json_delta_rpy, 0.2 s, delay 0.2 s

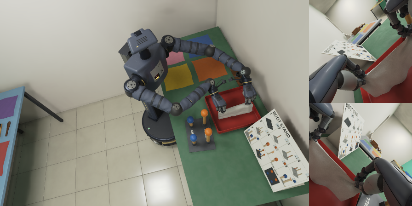R 621 30 137, 25 -22 -94, 82 -46 33, 0, tips 16 38 125, 23 50 125, 8 49 124, -10 43 56, -22 42 51. L 740 166 136, 26 -22 -94, -55 77 -33, 0, tips 13 -39 125, 24 -47 125, 7 -50 126, -10 -43 56, -22 -42 50. Base. Camera 849 -659 1489, -44 32 -84, 80 56 -21

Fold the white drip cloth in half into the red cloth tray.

{"right": {"position": {"x": 8.4, "y": -8.4, "z": -3.6}, "rotation": {"roll": -0.2, "pitch": -0.3, "yaw": 0.1}}, "left": {"position": {"x": 8.4, "y": -8.0, "z": -3.7}, "rotation": {"roll": -0.1, "pitch": -0.1, "yaw": 0.2}}}
